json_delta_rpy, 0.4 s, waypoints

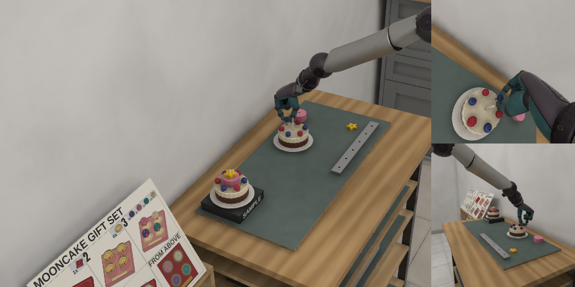R 764 69 83, 0 0 -100, 97 23 0, 5, tips 15 32 124, 15 61 126, 7 44 69, -10 41 61, -21 40 55. Camera -394 1334 1191, 63 -52 -57, -68 -73 -8

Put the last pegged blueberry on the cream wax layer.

{"arm": {"position": {"x": 0.3, "y": 0.3, "z": -10.9}, "rotation": {"roll": 0.1, "pitch": 0.0, "yaw": 0.0}, "grip": 0.00, "thumb": {"thumb_x": 0.5, "thumb_y": 3.5, "thumb_z": -1.0}, "index": {"index_x": 1.0, "index_y": -3.9, "index_z": -1.2}, "middle": {"middle_x": -0.9, "middle_y": 0.1, "middle_z": 0.4}, "ring": {"ring_x": -0.1, "ring_y": 0.1, "ring_z": 0.5}, "little": {"little_x": -0.1, "little_y": 0.0, "little_z": 0.0}}}
